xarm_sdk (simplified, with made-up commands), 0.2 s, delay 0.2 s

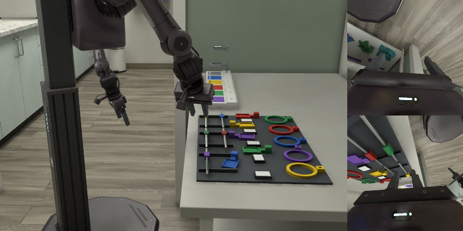R 234 -465 893, 41 40 -82, -70 71 0, 32. L 220 268 638, 30 0 -96, 0 100 0, 110. Base. Camera -361 -1519 1305, 41 85 -33, 90 -44 -1
right.set_servo_cartesian([234.1, -465.2, 893.2, -179.9, 35.0, -135.1])
right.set_gripper_position(249)
left.set_servo_cartesian([220.3, 268.5, 637.9, -180.0, 17.2, -179.8])
left.set_gripper_position(850)
base.move(0.0, 0.0, 0.0)

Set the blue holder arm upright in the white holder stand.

right.set_servo_cartesian([234.5, -464.9, 893.3, -179.8, 35.0, -135.1])
left.set_servo_cartesian([220.4, 268.8, 637.7, -180.0, 17.2, -179.8])
base.move(3.0, -17.3, 10.3)
